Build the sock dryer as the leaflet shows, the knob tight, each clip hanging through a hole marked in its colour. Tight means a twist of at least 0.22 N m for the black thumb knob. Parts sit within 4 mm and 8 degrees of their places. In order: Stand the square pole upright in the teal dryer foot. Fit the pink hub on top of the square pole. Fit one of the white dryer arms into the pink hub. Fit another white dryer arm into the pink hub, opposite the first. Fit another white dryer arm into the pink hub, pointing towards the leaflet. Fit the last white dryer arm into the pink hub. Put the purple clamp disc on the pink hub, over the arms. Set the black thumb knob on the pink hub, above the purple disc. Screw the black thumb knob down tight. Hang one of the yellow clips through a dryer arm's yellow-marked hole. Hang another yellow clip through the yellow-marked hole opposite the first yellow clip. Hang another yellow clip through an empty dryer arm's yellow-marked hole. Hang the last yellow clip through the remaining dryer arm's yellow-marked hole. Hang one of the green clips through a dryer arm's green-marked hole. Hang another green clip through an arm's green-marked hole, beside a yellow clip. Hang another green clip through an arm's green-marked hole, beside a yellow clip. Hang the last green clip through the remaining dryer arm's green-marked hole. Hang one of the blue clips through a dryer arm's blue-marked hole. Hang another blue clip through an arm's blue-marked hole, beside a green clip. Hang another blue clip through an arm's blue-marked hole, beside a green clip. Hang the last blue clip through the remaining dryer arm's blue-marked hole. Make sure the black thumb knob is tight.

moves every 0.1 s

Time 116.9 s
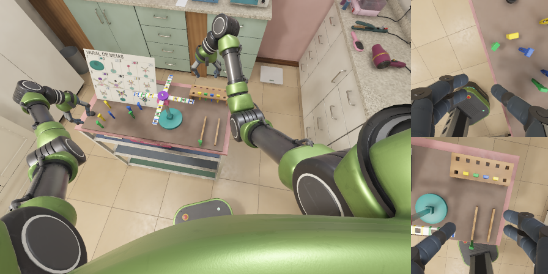C564 R502648404503599511600496507065t500458645i512541647m488541647e537627322 L348681365502600493556505583031t500525645i512476647m488476647e395617289

B500504497
B502507498
B506515497
B510525494
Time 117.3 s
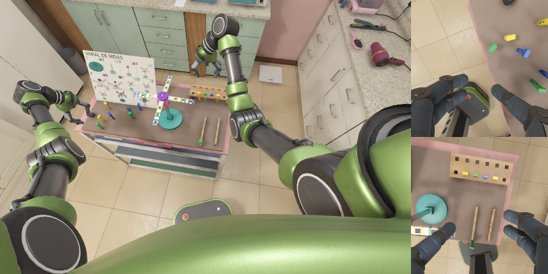C564 R501648404503599511600496507065t500458645i512541647m488541647e534627322 L348680365502600493556505583031t500525645i512476647m488476647e392617290

B513535492
B516545490
B519552489
B521557488
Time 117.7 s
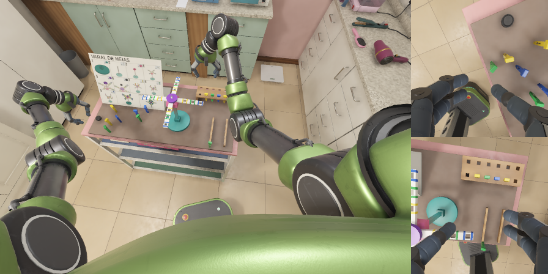C564 R500648404503599511600496507065t500458645i512541647m488541647e532626322 L347681365502600493556505583031t500525645i512476647m488476647e390617290

B522561486
B523563485
B524564485
B524564486
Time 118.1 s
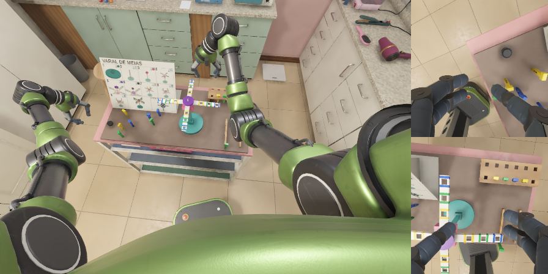C564 R501648404503599511600496507065t500458645i512541647m488541647e536627322 L348681365502600493556505583031t500525645i512476647m488476647e394617289

B523562486
B521558487
B519552488
B516545490
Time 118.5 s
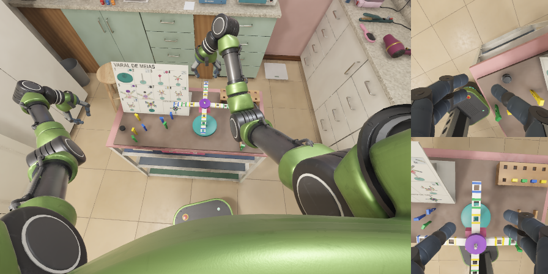C564 R502648404504599511600496507065t500458645i512541647m488541647e535627322 L349681365502600493556505583031t500525645i512476647m488476647e393617290

B513537492
B510528494
B507518496
B503508498
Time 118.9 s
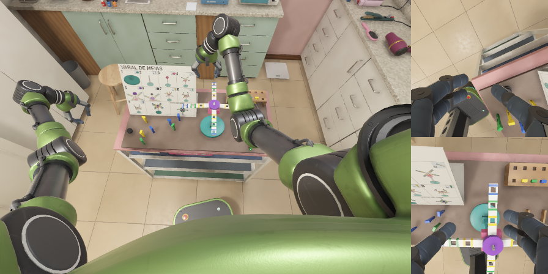C564 R502648404504599511600496507065t500458645i512541647m488541647e538627322 L349681365502600493556505583031t500525645i512476647m488476647e396618289

hold
hold
hold
hold
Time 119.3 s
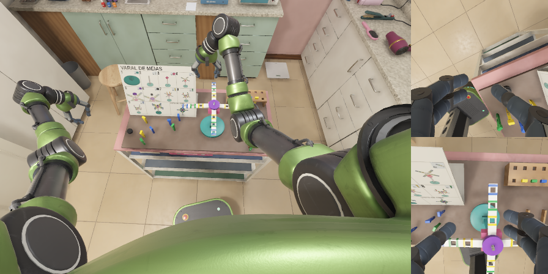C564 R502648404503599511600496507065t500458645i512541647m488541647e536627322 L348681365502600493556505583031t500525645i512476647m488476647e394618289

hold
hold
hold
hold
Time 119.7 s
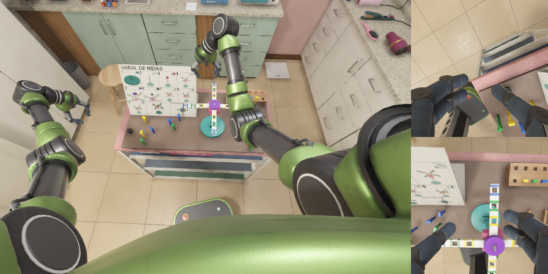C564 R501648404503599511600496507065t500458645i512541647m488541647e536627322 L348681365502600493556505583031t500525645i512476647m488476647e395617289

hold
R519500499499503504500 L515510501501498500500t500504500i500497500m500496500
R535500499498505507500 L528523503501497500500t500509500i500492500m500492500
R553501500497508511500 L542537505502495501500t500508500i500492500m500492500
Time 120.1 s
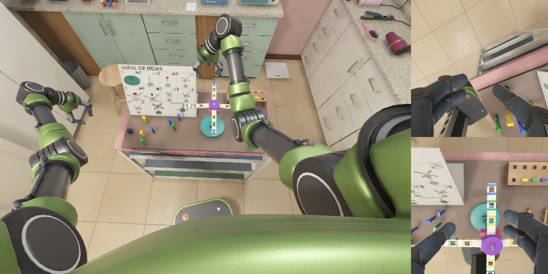C564 R503648404502599511600497506065t500458645i512541647m488541647e539628322 L350682365502600493555504583034t500526645i512475647m488475647e396620288

R562501500496510512500 L550541505502494501500
R561502499496510512500 L554544505503494502500
R553501498497508510500 L555545504503494501500
R534500498498505507500 L555545503503494501500
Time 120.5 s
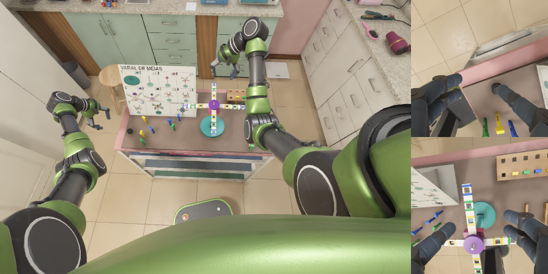C564 R521648404490599507599510496065t500458645i512541647m488541647e549630320 L364696367501600496550503586047t500533645i512468647m488468647e407630284

R518500498 L555544503503493501500
L550540502503494501500
L543534502503495501500
L528522500502497501500
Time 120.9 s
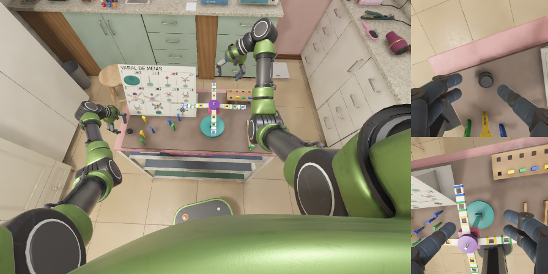C564 R527649404486599506599515492065t500458645i512541647m488541647e552631320 L382711369500600499544501590048t500533645i512468647m488468647e417637280

L516511499
L506503499
hold
hold
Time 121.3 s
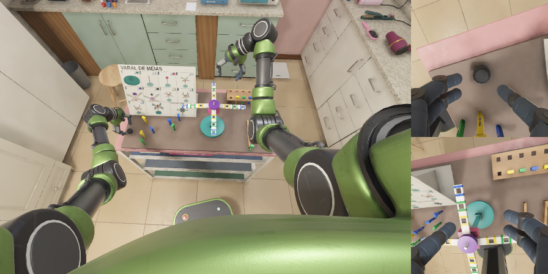C564 R527649404486599506599515492065t500458645i512541647m488541647e552631320 L386714369500600500542500591048t500533645i512468647m488468647e419639278

hold
hold
R500499499 L500499499
R499499499
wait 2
R500499499
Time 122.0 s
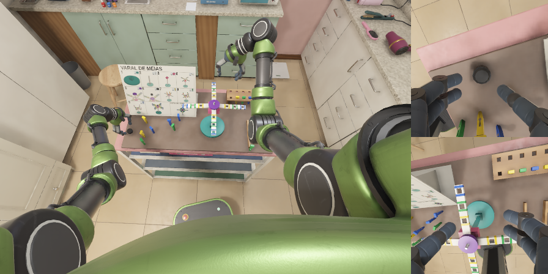C564 R527649404486599506599514492065t500458645i512541647m488541647e552631320 L386714369500600500542500591048t500533645i512468647m488468647e419639279

L500499499
hold
L500501499
L499508501501499500500
L499516502
L499521503
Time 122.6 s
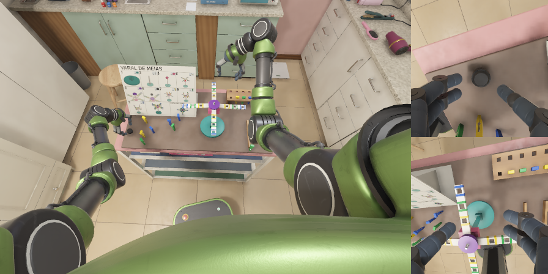C564 R527649404486599506599514492065t500458645i512541647m488541647e552630320 L386716370500600500542500591048t500533645i512468647m488468647e418638279

L499521502500499500500
L500519500
L500516500t500496500i500504500m500504500
L501511499t500495500i500505500m500505500
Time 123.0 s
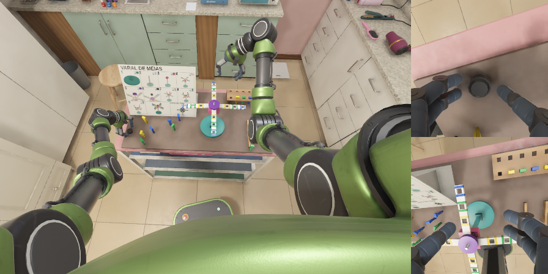C564 R527649404486599506599514492065t500458645i512541647m488541647e552630320 L386724370500600500541500591045t500532645i512469647m488469647e417635283

L500507499i500505500m500505500
Lt500495500i500505500m500505500
L500501498t500495500i500505500m500505500
L501501498t500495500i500505500m500505500
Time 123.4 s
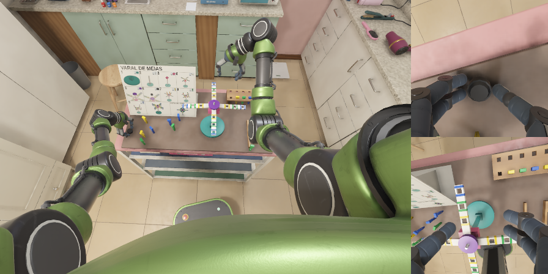C564 R527649404486599506599514492065t500458645i512541647m488541647e552631320 L385725370500600500541500591033t500526645i512475647m488475647e416634284

Lt500495500i500505500m500505500
L501501499t500495500i500505500m500505500
Lt500495500i500505500m500505500
L500500499500501500500t500501500i500502500m500500499
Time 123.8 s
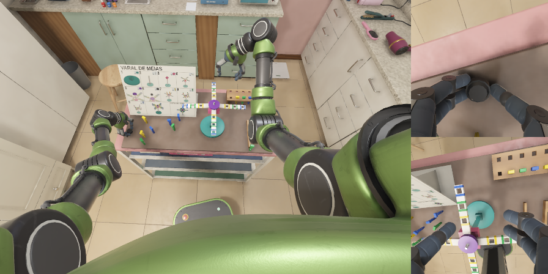C564 R527649404486599506599514492065t500458645i512541647m488541647e552630320 L386726371500600500541500591026t500523646i512479647m488478647e416634285

Lt500496499i500503499m500504499
L501500498500502500500t500491497i500506498m500507498
L501499498t500488495i500508497m500509497
L501493498t500489496
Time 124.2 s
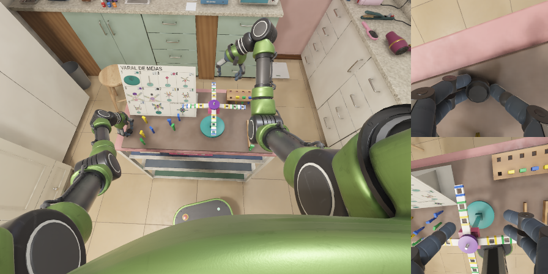C564 R527649404486599506599514492065t500458645i512541647m488541647e552630320 L386726371500600500543500591024t500521645i512480646m488479647e416634285

L500487498t500489496m500509497
L500482499t500491498i500507498m500508498
L500481499t500493498i500506498m500507498
L500485499
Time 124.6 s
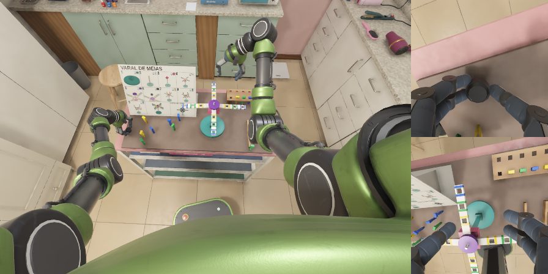C564 R527649404486599506599514492065t500458645i512541647m488541647e552630320 L385721371500600500543500590025t500521645i512480646m488479646e417636283

hold
L501496498
hold
hold
hold
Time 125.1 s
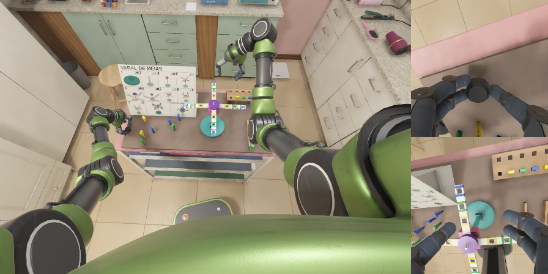C564 R527649404486599506599514492065t500458645i512541647m488541647e552630320 L386720370500600500543500590025t500521645i512480646m488479646e417636281

L514487502500502500500
L529475505500504500500
L545464507499506500500
L555460506499507500500
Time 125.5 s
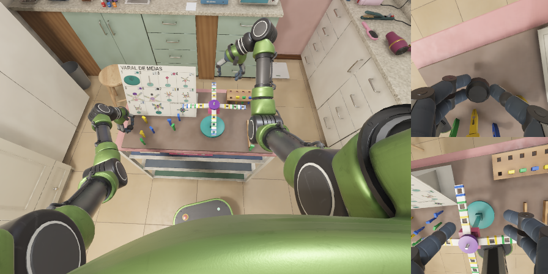C564 R527649404486599506599514492065t500458645i512541647m488541647e552630320 L392714372500600500546500589025t500521645i512480646m488479646e421639279

L560459505499507500500
L562460504499506500500t500491498i500507498m500508498
L562461503498506500500t500490497i500508498m500509498
L562461503498505500500
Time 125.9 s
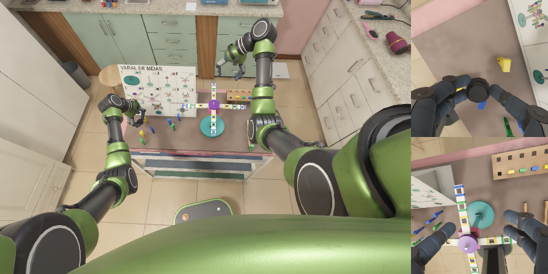C564 R527649404486599506599514492065t500458645i512541647m488541647e551630320 L411701374499600499552502585025t500521645i512480646m488479647e429642277

L563461502499505500500
L563461501499505500500i500507498
L563460501500505500500t500493498i500505498m500507498
L562460500499505499500
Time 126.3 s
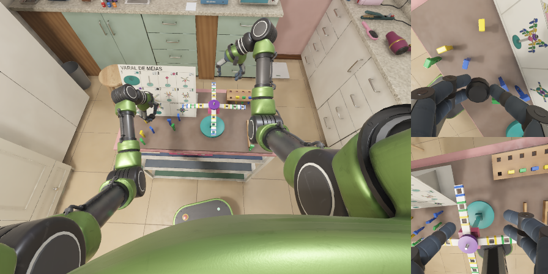C564 R527649404486599506599514492065t500458645i512541647m488541647e552630320 L431689375499600498557503582025t500521645i512480647m488479647e436643276

L562460500499505499500
L561460500499505499500
L562460499500505500500
L562460499500505500500
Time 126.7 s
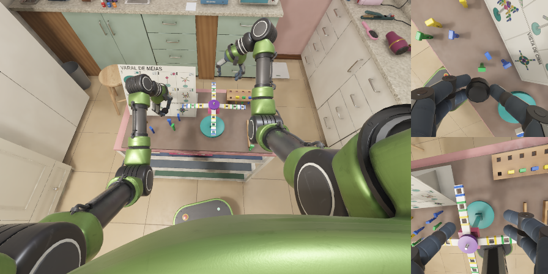C564 R527649404486599506599515492065t500458645i512541647m488541647e551630320 L451677375499600497561503579025t500521645i512480646m488479647e442642279

L563462498500505499500
L564464498500505499500
L566467499501505499500
L567472499501505500500
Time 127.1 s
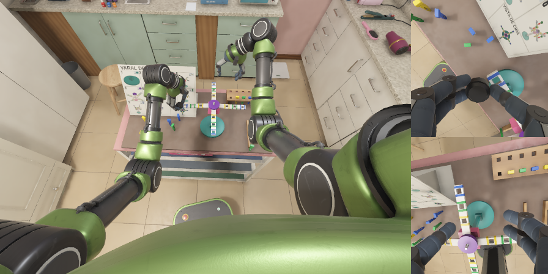C564 R527649404486599506599515492065t500458645i512541647m488541647e551630320 L471665375499600497565503576025t500521645i512480646m488479647e450640283

L569478500501505499500
L571485500501504499500
L572493500501504499500
L571501499501505499500
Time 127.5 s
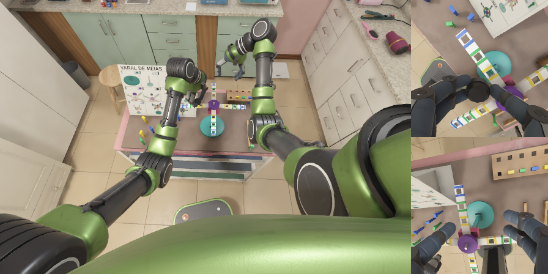C564 R527649404486599506599515492065t500458645i512541647m488541647e551630320 L494660375499600498569502572025t500521645i512480646m488479647e459636286

L564506499501505499500
L554509498501504499500
L535507498
L518504498t500491497i500507498m500509497
